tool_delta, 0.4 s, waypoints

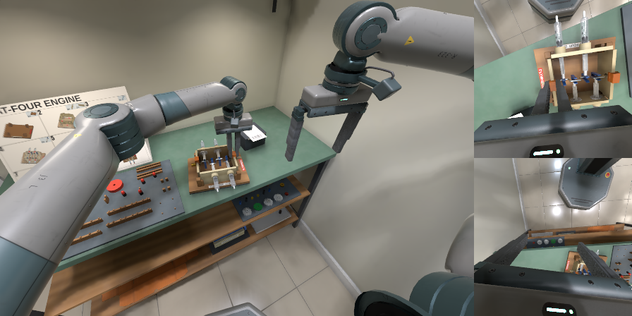R 200 305 352, 0 100 0, -97 0 -23, 128. L -14 483 541, 0 100 0, -97 0 -23, 15. Base. Head -13 43. Camera 577, 0 68 73, 100 0 0

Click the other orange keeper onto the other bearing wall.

R499500499500500500500 L500500497500500500485 B500500500
